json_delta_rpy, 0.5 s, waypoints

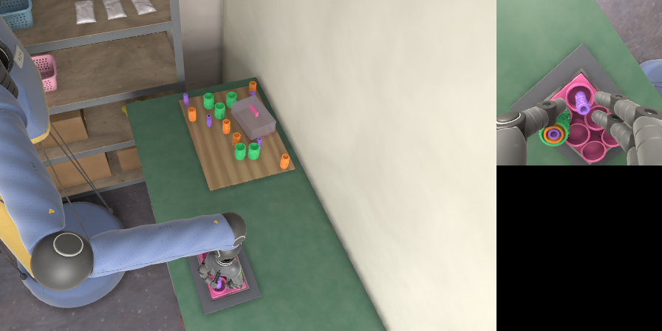R 539 -744 940, -6 4 -100, -68 73 7, 39, tips 0 -31 176, 15 31 178, -15 30 178. Camera 335 -1280 2363, 26 53 -81, 92 -38 5

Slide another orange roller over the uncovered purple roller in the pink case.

{"arm": {"position": {"x": 37.3, "y": 35.4, "z": 47.5}, "rotation": {"roll": -0.1, "pitch": -0.2, "yaw": 0.0}, "thumb": {"thumb_x": 0.0, "thumb_y": -2.0, "thumb_z": -0.1}, "index": {"index_x": 0.0, "index_y": -0.2, "index_z": 0.0}, "middle": {"middle_x": 0.0, "middle_y": 0.6, "middle_z": 0.0}}}
